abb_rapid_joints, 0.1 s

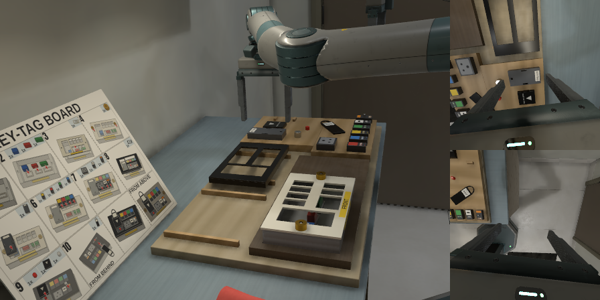R joints 100 62 -80 123 -75 103 -118, 477 -331 216, 0 0 -100, 0 -100 0, 128. L joints 85 18 -79 77 -97 98 -23, 693 75 97, 0 1 -100, 99 16 0, 114. Torso joints 629. Base. Camera 210 1177 469, 46 -81 -36, -88 -46 -7
T_ROB_R: MoveAbsJ [100.2,62.3,-79.8,122.6,-75.5,103.5,-117.6], vmax, fine, tool0;
T_ROB_R: g_MoveTo 128.0;
T_ROB_L: MoveAbsJ [85.0,18.1,-78.8,77.5,-97.1,98.5,-22.6], vmax, fine, tool0;
T_ROB_L: g_MoveTo 113.8;
Set_torso [629.0];
Set_base [0.0,0.0,0.0];

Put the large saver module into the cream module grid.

T_ROB_L: MoveAbsJ [84.9,18.3,-78.8,77.6,-97.2,98.4,-22.7], vmax, fine, tool0;
Set_base [-0.1,0.0,0.0];
